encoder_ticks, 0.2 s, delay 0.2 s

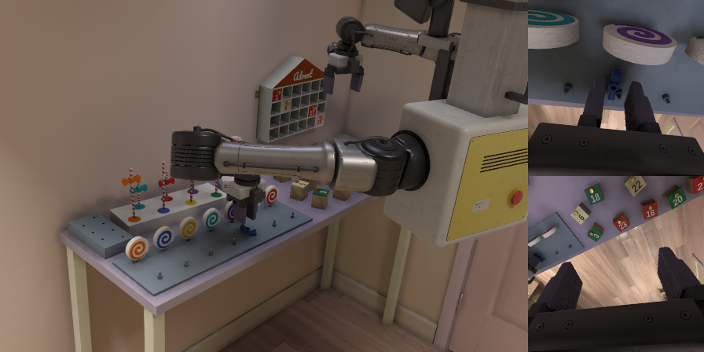R joints 113 20 -94 84 -69 96 -116, 544 -59 348, 0 0 -100, 0 -100 0, 94. L joints 98 68 -119 124 80 -70 70, 401 336 59, 0 0 -100, 24 -97 0, 27. Torso joints 339. Base. Camera -728 986 764, 78 -48 -41, -50 -86 7
3330,2278,978,2999,1259,3143,725,94,3161,2827,699,3453,2961,1247,2843,27,339,0,0,2048

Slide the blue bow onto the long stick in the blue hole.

3330,2278,978,2998,1259,3143,725,94,3119,2815,689,3436,2926,1282,2851,27,340,0,0,2048
